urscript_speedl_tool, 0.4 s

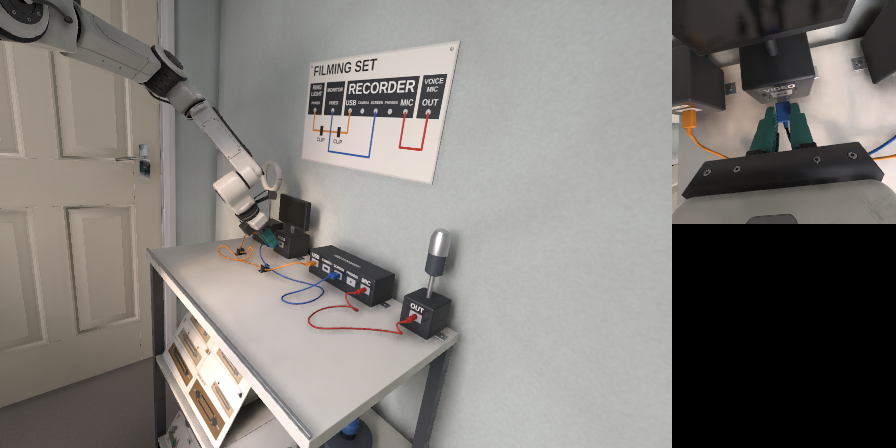R -171 329 963, 46 77 44, 69 0 -73, 20. Base. Camera 383, 3 25 97, 99 -12 0

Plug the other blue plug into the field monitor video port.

speedl(in_tool([0.034, 0.003, 0.027, -0.01, 0.02, -0.01]), a=5)
rq_move(255)
set_base([0.000, 0.000, 0.000])
